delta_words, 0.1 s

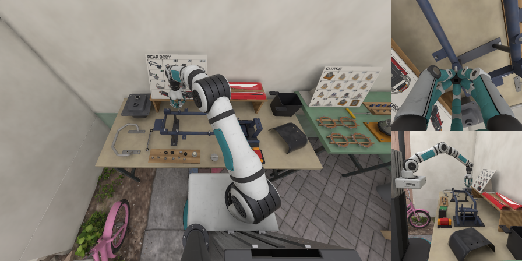R -123 681 654, 0 100 -1, -99 0 -17, 17, tips 0 -19 146, 16 -5 147, 9 13 146, -9 12 146, -17 -6 147. Base. Head 0 57. Camera 906, 0 84 54, 100 0 0

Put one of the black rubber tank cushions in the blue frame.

R left 1 down 9 close 15t500507496i485504492m492489493r507492494l513505493 B500500500
